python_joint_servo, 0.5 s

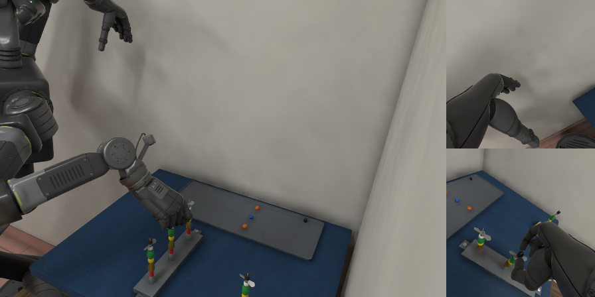R joints 110 126 -97 133 -121 73 -115, 264 -542 130, 15 11 -98, 59 -80 0, 7, tips 17 30 105, 19 61 107, 6 43 64, -10 40 57, -22 41 52. L joints 161 -11 -92 72 118 -115 104, 298 -96 469, 1 10 -99, -85 -52 -6, 96, tips 15 12 123, 21 -106 124, 4 -106 125, -13 -107 122, -28 -104 102. Torso joints 242. Base. Camera -31 -1173 693, 50 74 -45, 84 -54 6
right.servo_j([1.919, 2.204, -1.691, 2.315, -2.115, 1.280, -2.000])
right.gripper.move(0.007)
right.move_thumb(0.017, 0.030, 0.105)
right.move_index(0.019, 0.061, 0.107)
right.move_middle(0.006, 0.043, 0.064)
right.move_ring(-0.010, 0.040, 0.057)
right.move_little(-0.022, 0.041, 0.052)
left.servo_j([2.805, -0.185, -1.608, 1.255, 2.068, -2.010, 1.824])
left.gripper.move(0.096)
left.move_thumb(0.015, 0.012, 0.123)
left.move_index(0.021, -0.106, 0.124)
left.move_middle(0.004, -0.106, 0.125)
left.move_ring(-0.013, -0.107, 0.122)
left.move_little(-0.028, -0.104, 0.102)
torso.move(0.242)
base.move(0.000, 0.000, 0.000)

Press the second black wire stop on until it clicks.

right.gripper.move(0.000)
right.move_thumb(0.017, 0.036, 0.107)
right.move_index(0.018, 0.057, 0.108)
right.move_middle(0.006, 0.043, 0.074)
right.move_ring(-0.010, 0.040, 0.066)
right.move_little(-0.021, 0.039, 0.060)
